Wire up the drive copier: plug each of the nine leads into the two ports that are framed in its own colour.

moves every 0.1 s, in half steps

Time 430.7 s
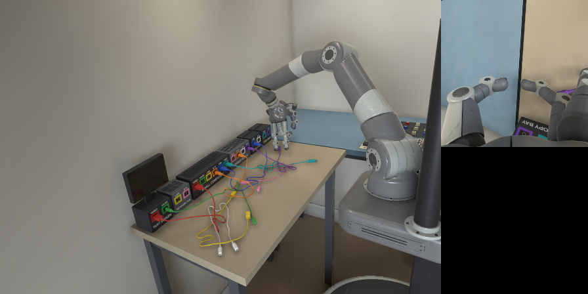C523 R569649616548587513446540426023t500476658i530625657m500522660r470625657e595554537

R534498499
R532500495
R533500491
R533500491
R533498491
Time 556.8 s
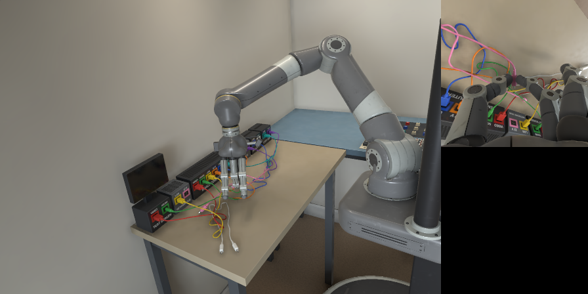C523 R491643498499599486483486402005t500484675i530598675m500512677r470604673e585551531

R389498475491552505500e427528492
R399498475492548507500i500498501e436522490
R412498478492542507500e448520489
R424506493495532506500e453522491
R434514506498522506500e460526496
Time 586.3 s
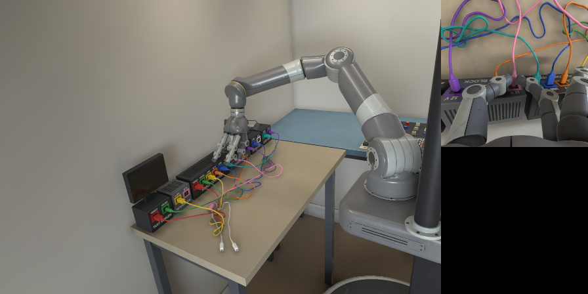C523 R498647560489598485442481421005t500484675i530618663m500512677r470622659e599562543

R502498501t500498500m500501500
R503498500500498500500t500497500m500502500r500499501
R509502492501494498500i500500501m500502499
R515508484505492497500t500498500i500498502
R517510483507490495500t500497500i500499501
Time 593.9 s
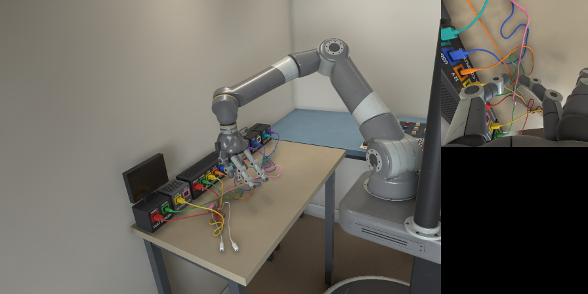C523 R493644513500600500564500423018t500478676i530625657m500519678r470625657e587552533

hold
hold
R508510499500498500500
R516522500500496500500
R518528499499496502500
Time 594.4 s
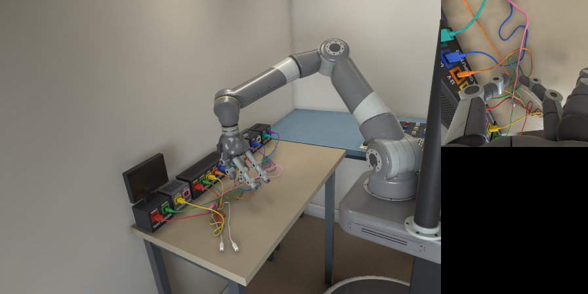C523 R495646513500600500565500424018t500478676i530625657m500519678r470625657e588553534

R517530498500496500500
R511526499
R506522499
R503520500
R501516498
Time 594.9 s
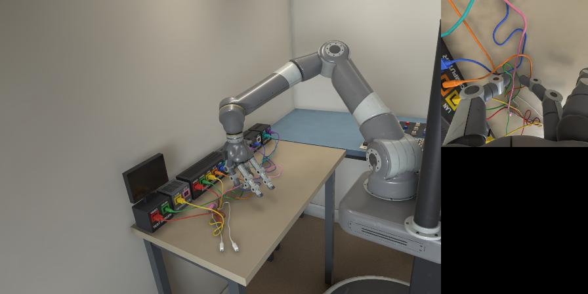C523 R498653513500600500566500425018t500478676i530625657m500519678r470625657e589555535

R500508500
hold
hold
R500500500
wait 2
Rt500505500m500495500
hold
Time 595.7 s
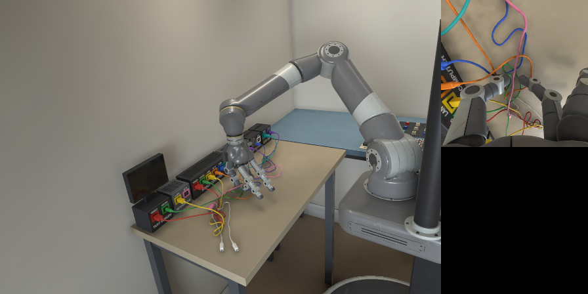C523 R498654513500600500566500425014t500480676i530625657m500517678r470625657e589555536

Rt500505500m500495500
Rt500505500m500495500
Rt500505500m500495500
Rt500505500m500495500
Rt500505500m500495500
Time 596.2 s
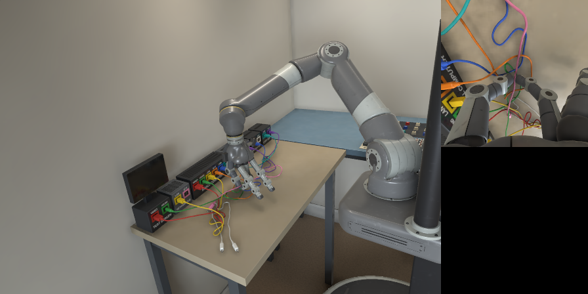C523 R498654513500600500566500425000t500487676i530625657m500510679r470625657e589555536

Rt500505500m500495500
Rt500506500m500494500
Rt500504499m500493499
Rt500508496i500498502m500489495r500499501
Rt500515494i500494505m500480491r500495504
R500498500t500519491i500493506m500474486r500492507
R503490503i500492506m500475487r500493506
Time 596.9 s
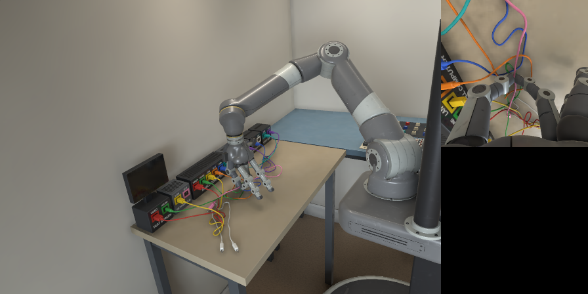C523 R498654513500600500566500425000t500489677i530620661m500508679r470620661e589555536

R508480506i500492506r500492506
R509474508i500492506r500491506e518494499
R511472506i500492505r500493505
R511470506i500492505r500492505
R511468506500498500500i500492505r500492505
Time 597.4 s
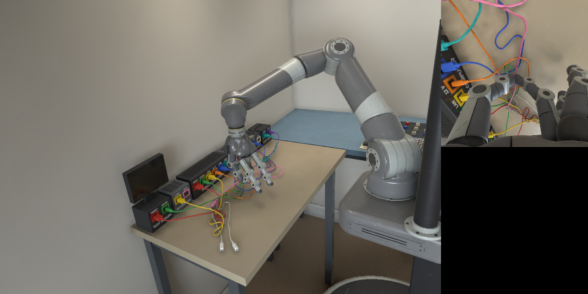C523 R500647515500600500566500425000t500490676i530608670m500507678r470609669e593552534

R512466504i500492505
R513464506500498500500i500493504r500495503
R513462503r500496502
R513460503498498499500
R512460504500496500500i500498501r500498501
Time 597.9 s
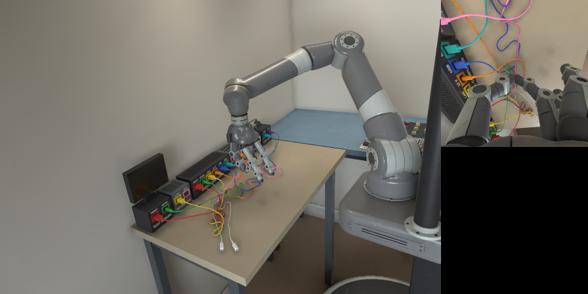C523 R504637516500600500568500426000t500490676i530599675m500507678r470600674e599548531

R513460503500496500500r500498501e519488492
R516458500e519488492
R515456497500496500500i500499500
R517454495500494500500r500499500
R518454494i500499500r500499500
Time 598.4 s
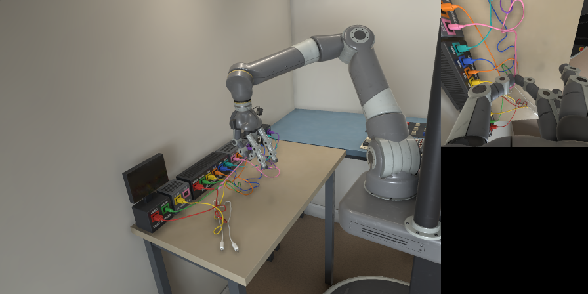C523 R508625516499600500571501429000t500490676i530597676m500507678r470598675e606543528

R518454494500496497500i500498501r500498500
R516456493500494497500r500497501
R513462493500494500500
R512468494i500499500
R508482496
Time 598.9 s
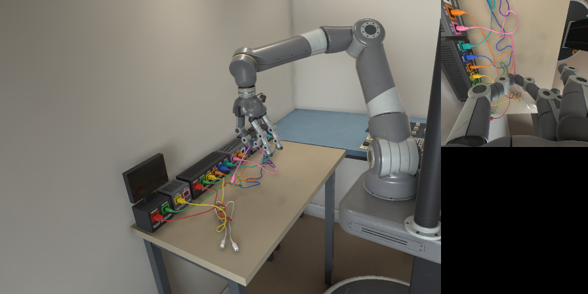C523 R512614514499600500574500432000t500490676i530595676m500507678r470595676e611539523

hold
hold
hold
hold
R508502486500498500500
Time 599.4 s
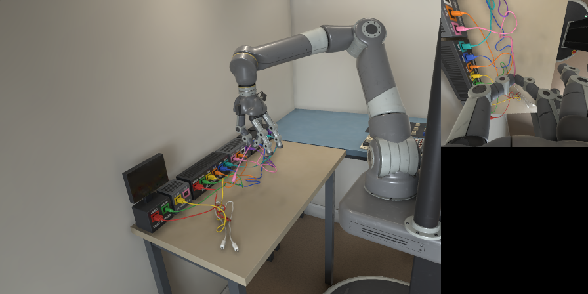C523 R512613513500600500574500432000t500490676i530594676m500507678r470595676e611539523

R521504471
R532506457500496500500
R540508447500494500500e530502501
R544510443498496499500e530506504
R544512443498496499500
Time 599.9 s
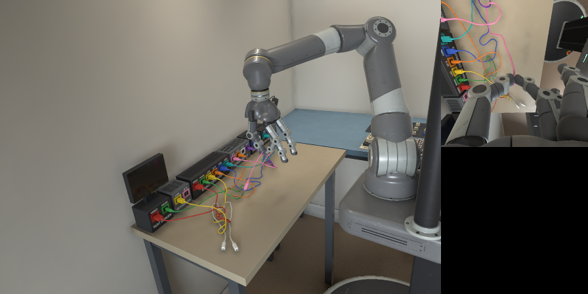C523 R523616500500600500576500435000t500490676i530594676m500507678r470595676e618539522

R543520447498494499500
R541530459498492499500
R534542484500494500500
R525552504500494500500
R519556518498494499500
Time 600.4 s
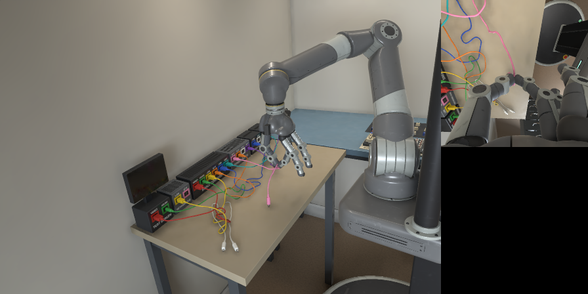C523 R532627494500600500580500440000t500490676i530594676m500507678r470595676e624542525

R514554524498494499500
R513550526500496500500
R511548524500496500500
R511544524500496500500
R511540524
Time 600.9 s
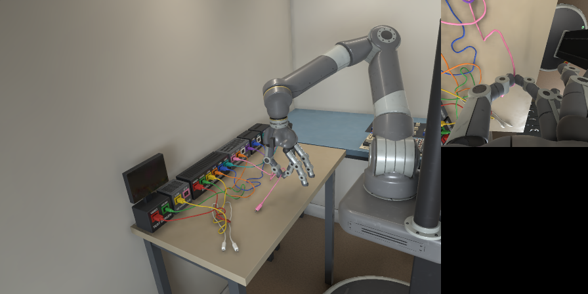C523 R535641501500600500583500444000t500490676i530594676m500507678r470595676e626547530

R510538526500498500500
R508536525
R510534523500498500500
R508534525
R508534525502498501500
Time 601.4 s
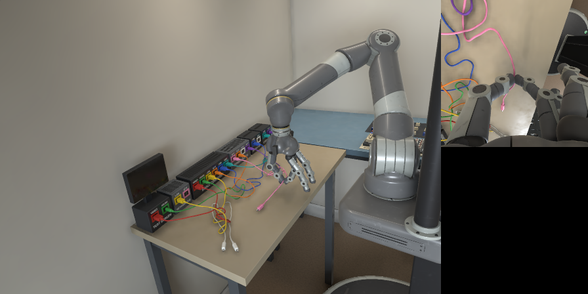C523 R538651508500600499584500445000t500490676i530594676m500507678r470595676e628550533

R508534522
R509530520500498500500
R506526518
R502514510
R500504503
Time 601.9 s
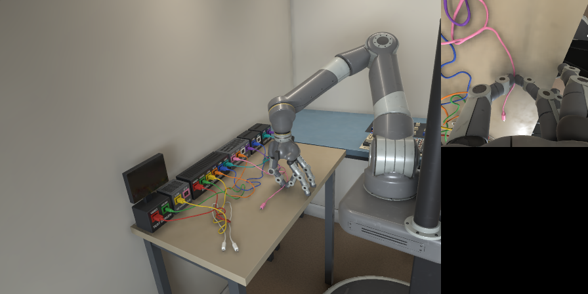C523 R539657512500600499584500446000t500490676i530594676m500507678r470595676e629553535

hold
hold
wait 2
Rt500512494i500505498m500481490r500505498
Rt500501497i500516492m500496496r500516491
Rt500490499i500522487m500510499r500527483
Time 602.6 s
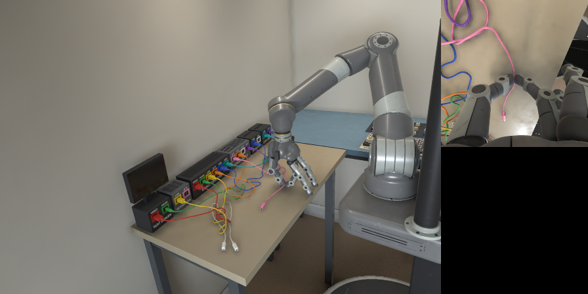C523 R539657512500600500584500446000t500489676i530605671m500508678r470605671e629553535

Rt500487500i500519487m500514500r500523485
R500496500t500487501i500514489m500514501r500514489
R500488500t500493501i500510492m500507501
R500480497t500498500m500502500r500504497
R497474495m500499500r500503497
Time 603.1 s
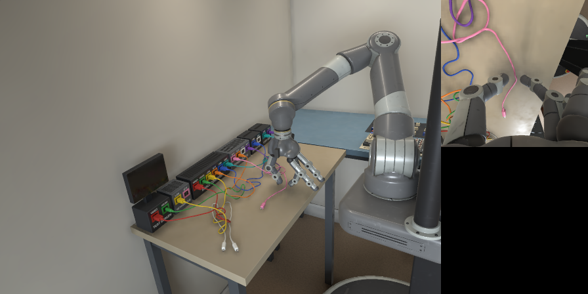C523 R539654512500600500584500446022t500476676i530625657m500522678r470623659e630552534

R492474491r500503497
R482486481500502500500
R469494468
R457498455500504500500
R450498447500504500500
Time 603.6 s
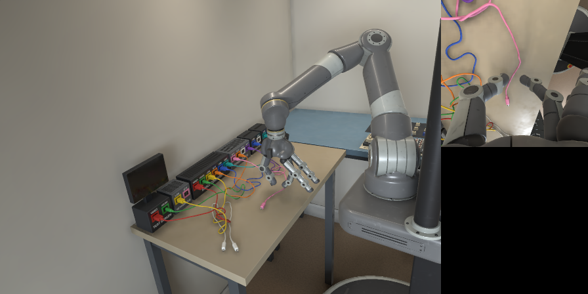C523 R531651503500600500583500444021t500477676i530625657m500521678r470624657e621549533

R448498443500504500500e423496503
R447498442500504500500
R449498446500504500500
R453498450499504502500
R465500461
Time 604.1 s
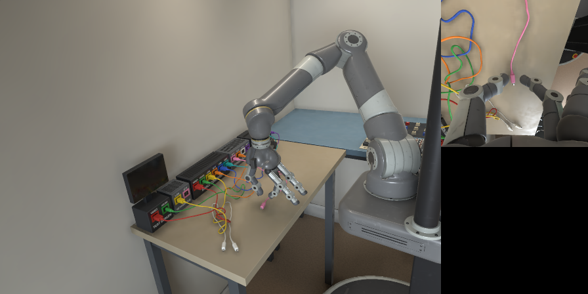C523 R517651488501600500581500441021t500477676i530625657m500521678r470624657e601547531

R476498476499502502500
R489498488
hold
hold
hold
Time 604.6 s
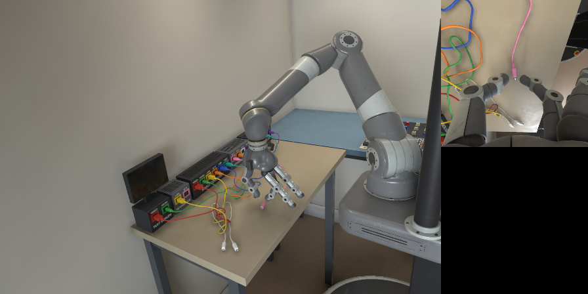C523 R515650486500600500580500440021t500477676i530625657m500521678r470624657e596547530

hold
R500510503500488500500
R503522505500478500500
R503528505500478500500
R502528504500482500500
